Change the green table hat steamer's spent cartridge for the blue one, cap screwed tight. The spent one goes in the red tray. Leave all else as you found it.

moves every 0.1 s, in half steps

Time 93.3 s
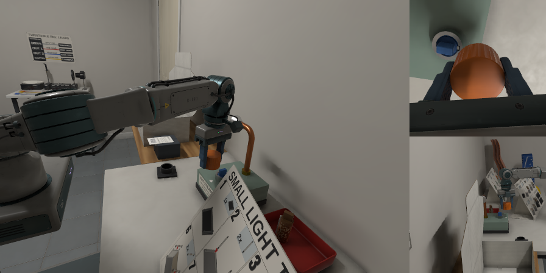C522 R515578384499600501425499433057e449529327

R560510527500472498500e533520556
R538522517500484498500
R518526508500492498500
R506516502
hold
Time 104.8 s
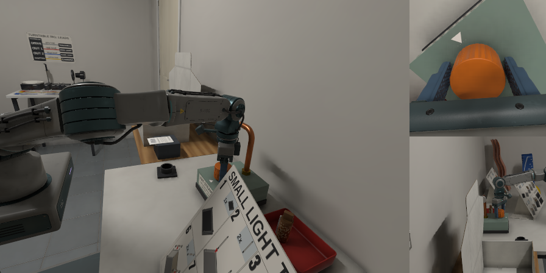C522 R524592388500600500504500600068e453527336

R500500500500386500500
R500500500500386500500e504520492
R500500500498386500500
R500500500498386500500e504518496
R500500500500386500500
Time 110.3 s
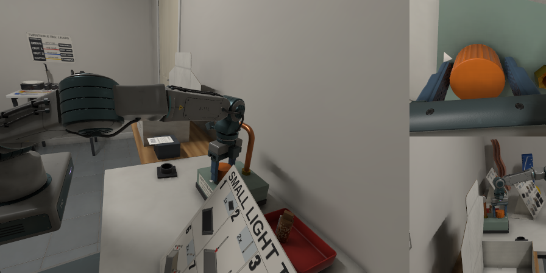C522 R524593388500600500570499572068e452524338

R500500500498386500500e506522492
R500500502498386500500
R500500500500386502500e506522494
R500500498500386502500
R500500500500388500500e504520492
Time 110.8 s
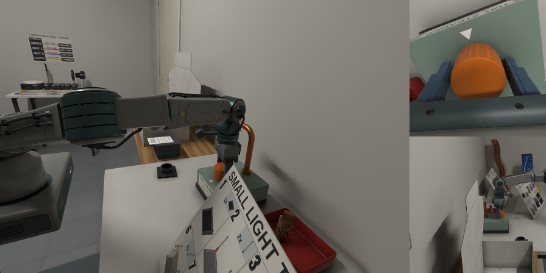C522 R525593388500600500473500596068e454529336

R500498502500388500500
R500500500498386500500e504522494
R500500500498386500500
R500500500500386500500
R500498498500386500500e502514496
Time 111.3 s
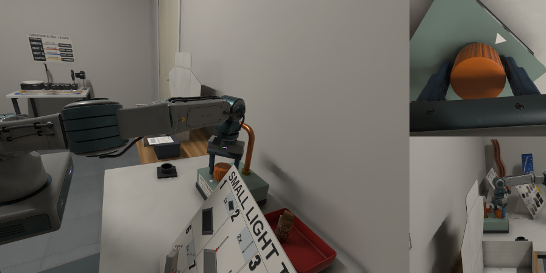C522 R524592388500600500403500526068e454533335

R498500498498386500500
R500502500498388500500e502516496
R500500502500388500500
R500500500500398500500e504512498
R500498500500414500500
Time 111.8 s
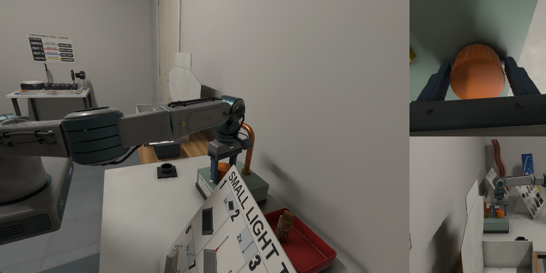C522 R524592388500600500424500435068e455537334

R500500500500446500500
R500500500
hold
hold
R500500500500500500460
R500500500500500500460
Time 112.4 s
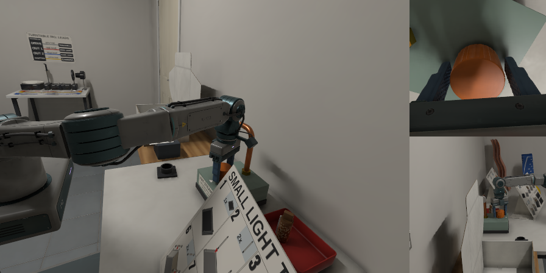C522 R524592388500600500436500423066e455537333

R500500500500500500460
R500500500500500500490
R500500500500512500490e502506500
R500500500500540500490
R500500500500570500500
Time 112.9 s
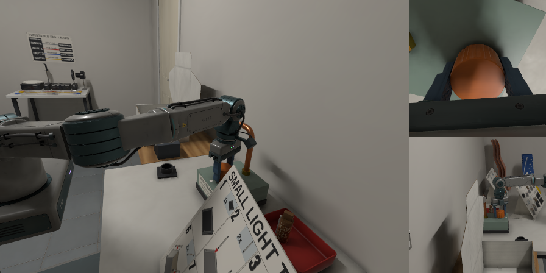C522 R524592388500600500427500432057e455537334

R500500500500594500500e498490502
R500500500500608500500
R500500502500614500500e496490502
R500500502500614500500
R500500502500614498500e498486504
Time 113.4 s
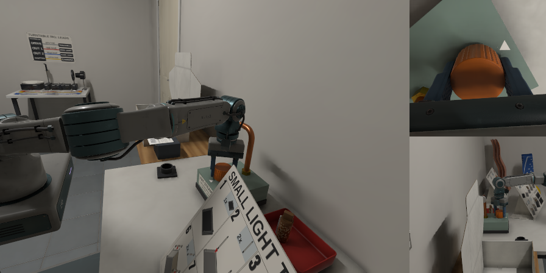C522 R524593388500600500402500520057e455534335

R500502500500614498500
R500502500500614498500e498488502
R502502500500614498500
R502502500500614498500e496486502
R502502500500614498500
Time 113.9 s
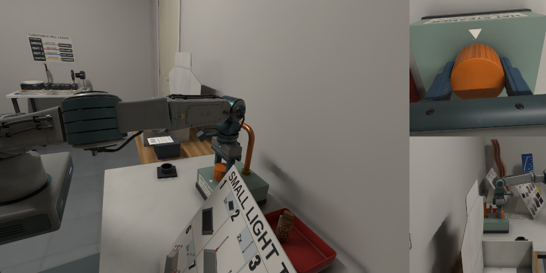C522 R524593388499600500468500595057e454530336

R502502500500612498500e496484504
R502502500500612498500
R502502500498614498500e494482506
R502502500498614498500
R502502500498614498500e494480508
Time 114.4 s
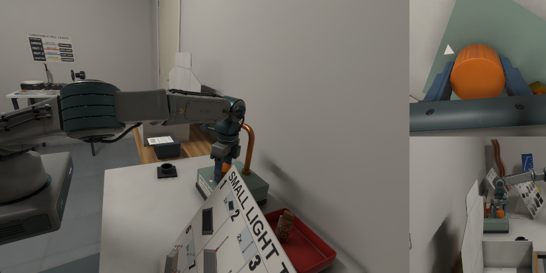C522 R524593388499600501565500576057e453526337

R502502500498608498500
R502502500498594498500e496484508
R500502500498570498500
R500502500498538500500
hold
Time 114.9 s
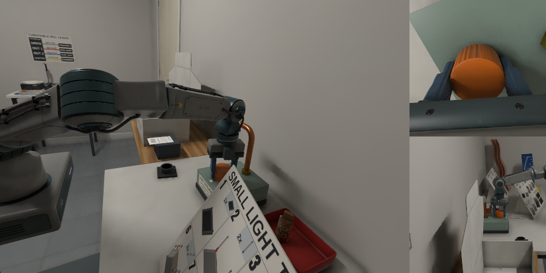C522 R524593388500600501599500514057e452522339

hold
R500502498498498500511
hold
hold
R500498500500476500500
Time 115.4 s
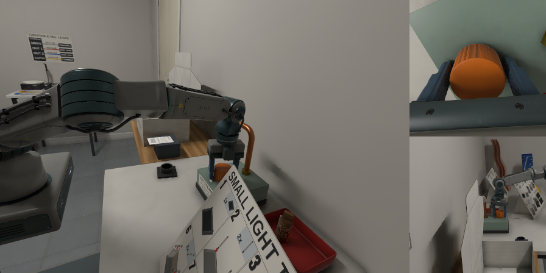C522 R524593388500600500599500514068e452522339

R500498500500444500500
R500500500500414500500e504518490
R500500500500396500500
R500500500500390500500e504522488
R500500502500388500500
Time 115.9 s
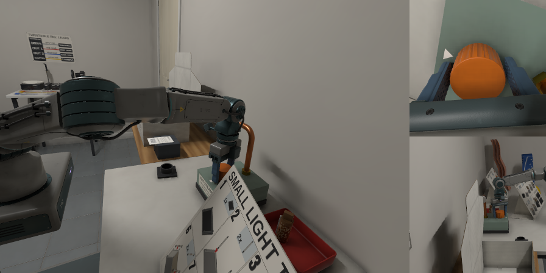C522 R524593388500600500562500579068e453526337

R500500500500386500500e504520492
R500500500498386500500
R500500500498386500500e504520494
R500500500500386500500
R500500498500386502500e504522492
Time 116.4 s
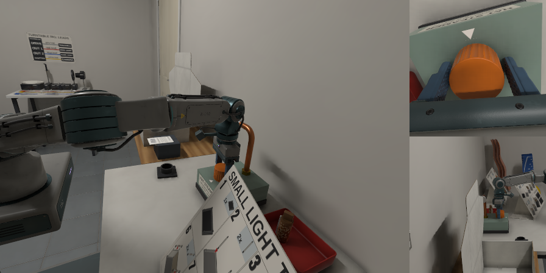C522 R524593388500600500463500593068e454530335

R500498498498386500500
R500500502498388500500e502516496
R500500502500388500500
R500500500500386502500e502518496
R500498500500386500500
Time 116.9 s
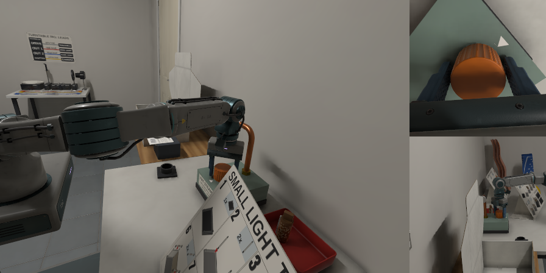C522 R524593388500600500401500516068e455535334

R500500500500386500500e502514496
R500500500498388500500
R500500500498398500500e502514498
R500500500500414500500
R500500498500448500500
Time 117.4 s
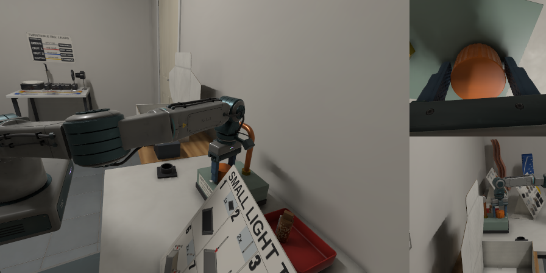C522 R524593388500600500429500429068e455538334

R500500500500480500500
R498500502500496500500
hold
R500500500500500500460
R500500500500500500460
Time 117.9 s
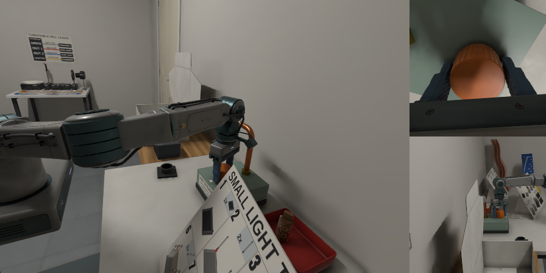C522 R524593388500600500436500423057e455538334

R500500500500500500490
R500500500500500500490
R500500500500502500490
R500500500500524500500
R500500500500552500500e500500500
R500500500500576500500
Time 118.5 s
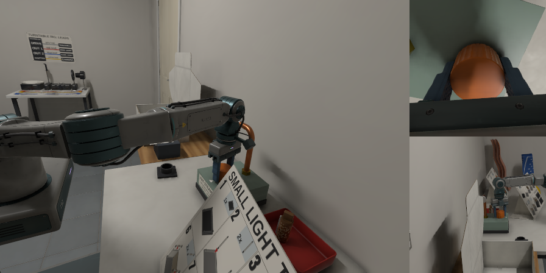C522 R524593388500600500423500436057e455538334

R500500500500592500500e498492502
R500500500500600500500
R500500500500602500500e498490502
R500502500500604498500
R500502500500604498500e498488502
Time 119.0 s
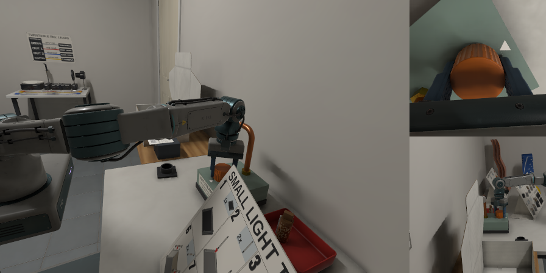C522 R524593388500600500402500519057e455535334

R500502500500604498500
R500502500500602498500e496490500
R500502500500602498500
R500502500500604498500e496488500
R500502500500604498500
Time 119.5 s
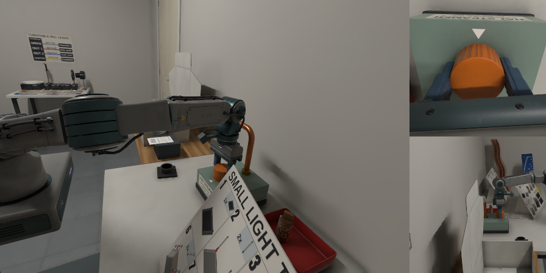C522 R524593388499600500458500591057e454531335

R500502500500604498500e496486502
R500502500500602498500
R500502500498602498500e496484504
R500502500498592498500
R500502500498578498500
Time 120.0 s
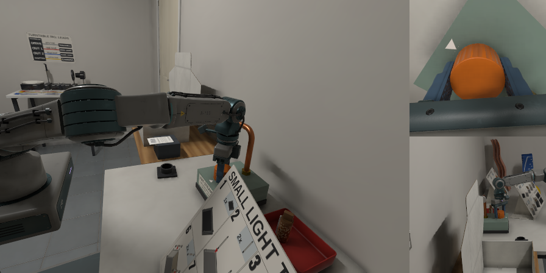C522 R524593388500600501546500589057e453527337

R500502500498558498500
R500502500498542498500e498496502
R500502500498534498500
R500502500498532500500
R500502500498528500500
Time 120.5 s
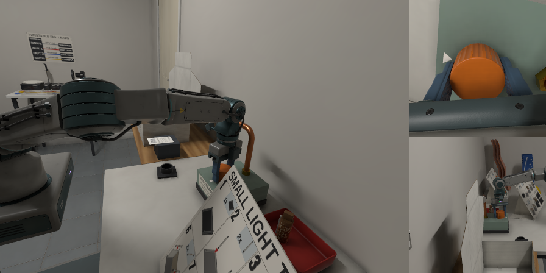C522 R524593388500600501577500564057e453525338

R500502500498524500500
hold
R500502500498506500500
hold
hold
R500502500498504500523
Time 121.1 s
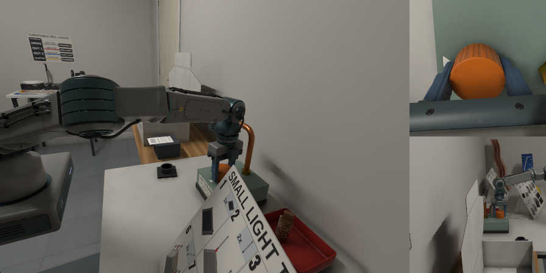C522 R524593388500600501583500556057e453525338

hold
hold
hold
R500488500
R500460500e494486500
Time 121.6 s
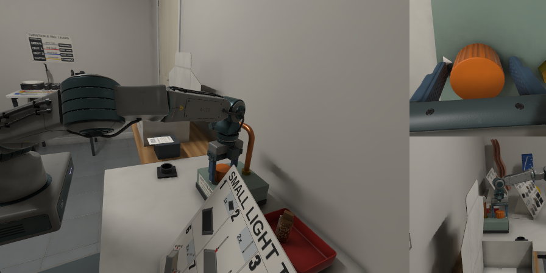C522 R524592388500600500584500555080e453524338

R494432500500500494500e484468492
R482412498502500482500e460440471
R466410496504500470500e435422451
R454422493505500460500e413416437
R448438493505500454500e401418435
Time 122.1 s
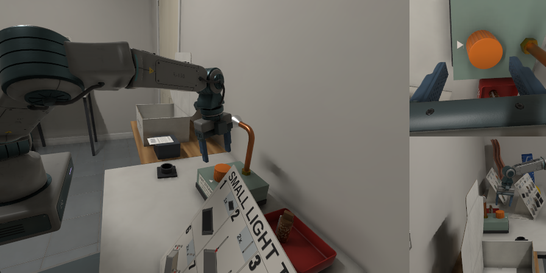C522 R517571387524597502581478554080e440508329

R446444493507500450500e393420445
R446444493507500452500e391426457
R448448493507498456500e394434473
R456454495505498460500e406444485
R464464498504500468500
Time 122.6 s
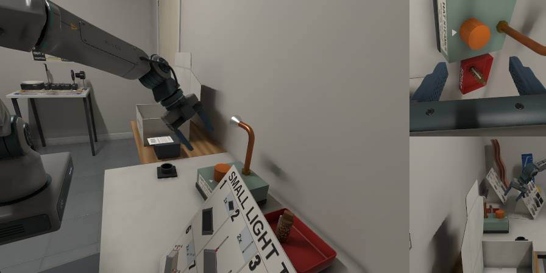C522 R504557386562578507565445553080e412490319

R476476500502500480500
R488488500502500490500
hold
hold
hold
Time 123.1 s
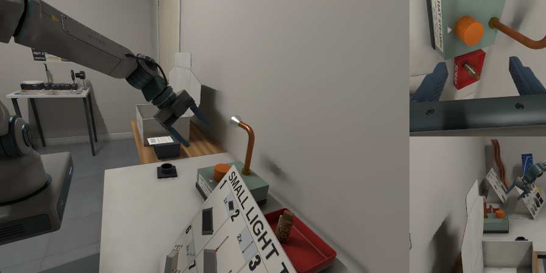C522 R502554386567574508561439552080e405486319

hold
hold
hold
hold
hold
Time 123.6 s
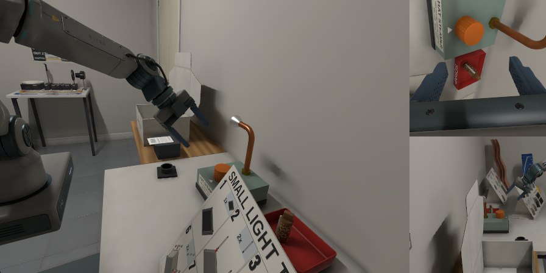C522 R502554386567574508561440552080e405486319

done
